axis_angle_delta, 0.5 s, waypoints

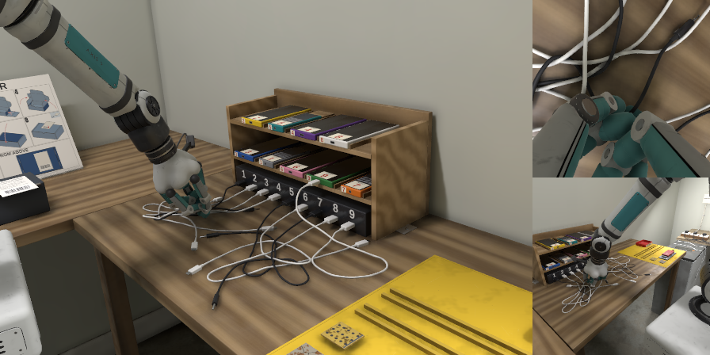R 519 161 26, 40 -2 -92, -21 -98 -7, 3, tips 0 -8 146, -21 7 90, 5 6 146, 14 2 115, 10 -8 116. Base. Camera 165 -793 459, 45 83 -34, 86 -50 -7

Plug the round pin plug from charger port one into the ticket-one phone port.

position: -3.3 -2.3 1.6; rotation: -0.12 0.82 -0.56 3.3; gripper: 0.3; thumb: 0.0 0.2 0.0; index: 0.1 0.0 0.3; middle: -0.2 -0.2 -0.2; ring: -0.3 -1.4 -1.5; little: 0.6 1.4 -1.6
base: 0.0 0.0 0.0
